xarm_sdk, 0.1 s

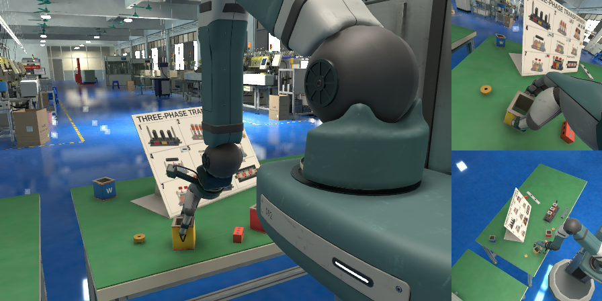R 120 -468 55, 35 -15 -93, -39 -92 0, 51, tips 15 12 124, 21 77 125, 4 78 125. Base. Camera 355 305 416, -40 -89 -23, -91 41 -1
arm.set_servo_cartesian([120.2, -467.7, 54.7, 179.7, -22.3, -23.0])
arm.set_gripper_position(449)
arm.move_thumb(15.0, 11.6, 124.5)
arm.move_index(20.8, 76.9, 125.3)
arm.move_middle(4.3, 77.6, 125.5)
base.move(0.0, 0.0, 0.0)

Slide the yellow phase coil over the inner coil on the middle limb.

arm.set_servo_cartesian([120.2, -467.8, 61.5, 179.7, -22.3, -23.0])
arm.set_gripper_position(309)
arm.move_thumb(15.9, 32.3, 121.3)
arm.move_index(20.8, 64.3, 123.5)
arm.move_middle(4.3, 70.9, 123.6)
